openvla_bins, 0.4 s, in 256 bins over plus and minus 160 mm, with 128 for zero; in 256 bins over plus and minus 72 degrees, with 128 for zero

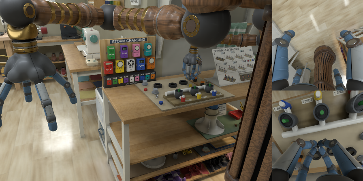R 392 -96 1496, 0 91 42, -82 -24 52, 13, tips 0 -16 178, 16 0 179, 0 17 178, -16 0 179. L -294 59 630, 0 91 41, -65 -31 69, 195, tips 0 110 179, 110 0 179, 0 -110 179, -110 0 179. Camera 639, 0 -91 -41

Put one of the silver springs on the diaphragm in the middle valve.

133 146 64 128 128 128 0 128 128 128 128 128 128 128 128 128 128 128 128 128 128 128 128 128 128 255 128 128 128 128 128 128 128 128 128 128 128 128
